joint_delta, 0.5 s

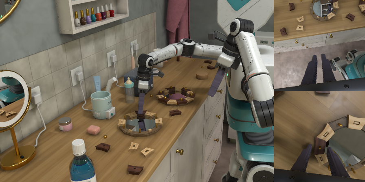R joints 101 -3 -99 56 -82 83 -133, 568 42 49, 14 3 -99, -18 98 0, 46. L joints 155 80 -85 131 -43 115 -131, 227 299 270, 31 -9 -94, -28 -96 0, 14. Torso joints 396. Base. Camera 276 1338 715, 21 -90 -39, -98 -21 -5

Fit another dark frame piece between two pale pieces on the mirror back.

R552597471633496470712500 L500499500499500500500500 B500500500
